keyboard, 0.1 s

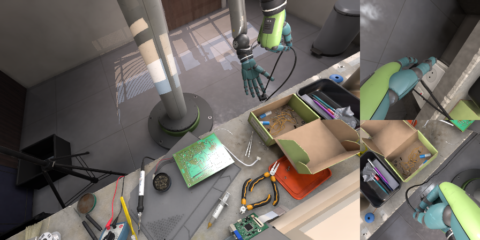R 290 388 487, 70 68 21, -48 67 -57, 0, tips 16 43 124, 17 52 126, 7 45 63, -10 43 56, -22 42 51. L 267 610 523, 15 6 -99, -25 -96 -10, 42, tips 76 -79 91, 32 -129 110, 4 -142 113, -21 -130 111, -46 -109 96. Camera 1150, -15 84 52, 98 18 0

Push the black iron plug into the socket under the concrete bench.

L> z12 thumb 1 3 1 middle 0 -1 -1
